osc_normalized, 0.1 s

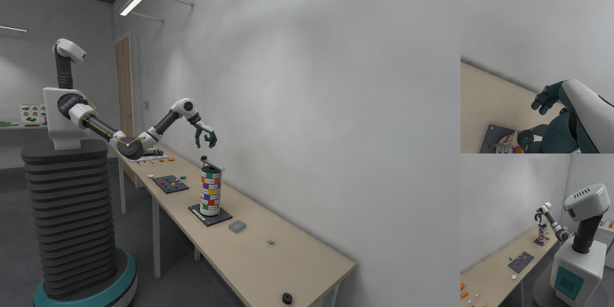R 539 -492 341, 0 0 -100, 97 -25 0, 46, tips 15 17 124, 24 77 125, 6 77 125, -10 41 66, -21 39 59. Base. Camera -38 -1455 609, 59 76 -26, 80 -60 7

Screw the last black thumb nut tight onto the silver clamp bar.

[0.000, -0.002, -0.001, 0.000, 0.000, 0.000, 0.06, 0.000, 0.000, 0.000, 0.000, 0.000, 0.000, 0.000, 0.000, 0.000, 0.000, 0.000, 0.000, 0.000, 0.000, 0.000, 0.012, -0.050, -0.006]
